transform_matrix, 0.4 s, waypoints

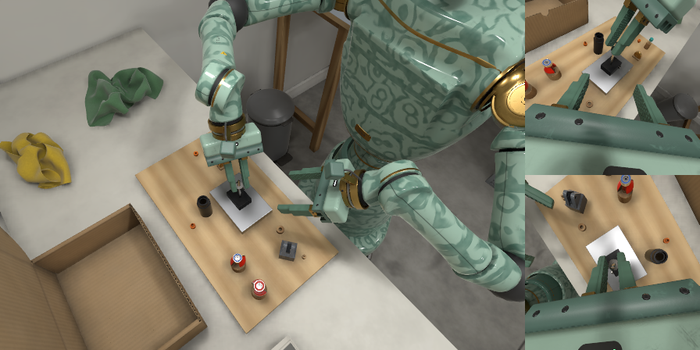R 574 11 117, 11 40 -91, 97 -26 0, 16. L 504 95 139, 49 -66 -57, -80 -60 0, 70. Base. Camera 729 306 697, -31 -42 -85, -83 56 2
right matrix: 0.232 0.966 0.110 0.574 0.880 -0.257 0.399 0.011 0.414 0.004 -0.910 0.117; gripper: 0.016
left matrix: 0.344 -0.799 0.493 0.504 -0.453 -0.601 -0.658 0.095 0.823 0.003 -0.568 0.139; gripper: 0.070
base: 0.000 0.000 0.000

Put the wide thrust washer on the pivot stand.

right matrix: 0.233 0.966 0.111 0.574 0.880 -0.258 0.399 0.010 0.414 0.005 -0.910 0.079; gripper: 0.015
